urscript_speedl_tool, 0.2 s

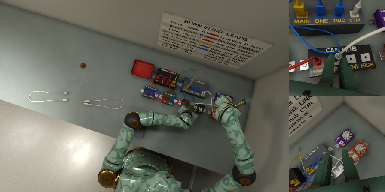R 421 916 145, 43 82 38, 66 0 -75, 20. L 309 1208 162, 38 76 52, 81 0 -59, 11. Base. Camera 1272, 1 98 19, 100 -1 0

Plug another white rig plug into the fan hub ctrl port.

speedl(in_tool([0.000, 0.000, 0.000, 0.00, 0.00, 0.00]), a=5) # right
rq_move(208) # right
speedl(in_tool([-0.024, 0.001, 0.024, 0.00, 0.00, 0.00]), a=5) # left
rq_move(255) # left
set_base([0.000, 0.000, 0.00])
